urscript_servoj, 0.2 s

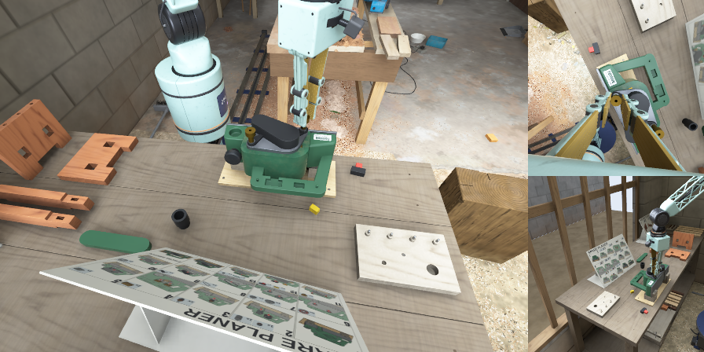R joints 45 25 102 0 53 167, 536 -508 209, 0 0 -100, -53 -85 0, 24. Torso joints 18. Camera 535 -1018 582, -13 62 -77, 99 16 -4
servoj([0.7862, 0.4365, 1.7816, -0.0029, 0.9242, 2.9188])
rq_move(220)
set_torso([0.018])

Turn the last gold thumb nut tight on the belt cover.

servoj([0.7861, 0.4348, 1.7797, -0.0030, 0.9279, 2.9177])
rq_move(205)
